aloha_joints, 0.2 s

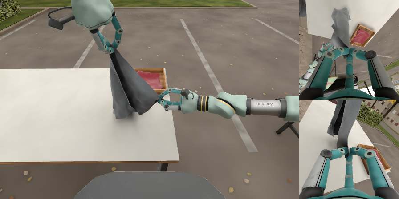R joints 84 50 -109 111 -126 -8 -62, 523 -48 980, 37 90 -25, 92 -39 -5, 1, tips 0 -10 145, 6 4 144, -6 4 144. L joints 112 32 -75 98 -125 123 82, 520 117 1209, 32 -14 -94, 56 83 7, 0, tips 0 8 145, 7 -3 145, -8 -3 145. Torso joints 360. Base. Head 0 45. Camera 108 -1 1397, 70 0 -71, 0 -100 0
[1.954, 0.550, -1.303, 1.704, -2.179, 2.147, 1.427, 0.00, 0.000, 0.008, 0.145, 0.007, -0.003, 0.145, -0.008, -0.003, 0.145, 1.460, 0.874, -1.909, 1.943, -2.193, -0.144, -1.077, 0.00, 0.000, -0.010, 0.145, 0.006, 0.004, 0.144, -0.006, 0.004, 0.144, 0.360, 0.000, 0.000, 0.000, 0.002, 0.784]

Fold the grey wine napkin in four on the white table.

[1.938, 0.579, -1.270, 1.733, -2.156, 2.143, 1.442, 0.00, 0.000, 0.001, 0.141, -0.004, 0.002, 0.139, 0.004, 0.002, 0.138, 1.587, 0.919, -1.967, 2.024, -2.210, -0.027, -1.083, 0.00, 0.000, -0.003, 0.141, -0.002, -0.001, 0.139, 0.001, -0.001, 0.139, 0.360, 0.000, 0.000, 0.000, 0.003, 0.784]
